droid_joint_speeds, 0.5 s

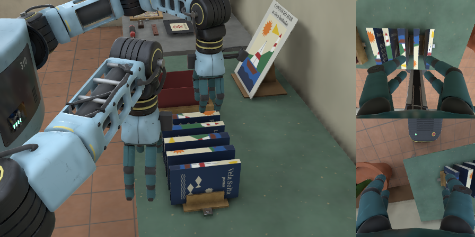R joints 103 44 -85 116 105 -98 -16, 392 -126 283, 0 0 -100, 0 100 0, 112, tips 19 -66 131, 19 66 131, -19 66 131, -19 -66 131. L joints 106 34 -95 87 -77 95 -24, 508 141 275, 0 1 -100, 21 -98 -1, 36, tips 19 26 131, 19 -26 132, -19 -26 132, -19 26 132. Torso joints 771. Base. Camera 496 -691 764, -6 84 -55, 100 6 -2

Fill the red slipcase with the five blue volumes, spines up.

[0.00, 0.00, 0.00, 0.00, 0.00, 0.00, 0.00, 0.00, 0.000, 0.000, 0.000, 0.000, 0.000, 0.000, 0.000, 0.000, 0.000, 0.000, 0.000, 0.000, -0.07, 0.02, -0.08, 0.08, -0.05, -0.13, 0.04, 0.70, 0.000, 0.001, 0.000, 0.000, 0.003, -0.002, 0.000, 0.003, -0.002, 0.000, -0.003, -0.002, 0.001, 0.000, 0.000, 0.000]
